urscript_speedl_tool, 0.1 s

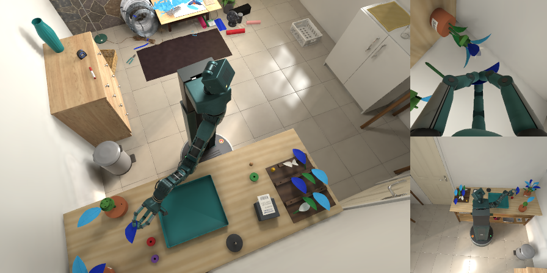R -351 1179 34, -58 5 -81, 11 -98 -13, 1, tips 0 -7 151, 7 4 152, -11 6 152. Base. Camera 1478, -1 92 40, 100 1 0

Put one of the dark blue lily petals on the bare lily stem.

speedl(in_tool([-0.230, -0.039, 0.087, -0.04, 0.07, -0.33]), a=5)
rq_move(255)
set_thumb([0.000, 0.000, 0.000])
set_index([0.000, 0.000, 0.000])
set_middle([0.000, 0.000, 0.000])
set_base([0.000, 0.000, 0.00])
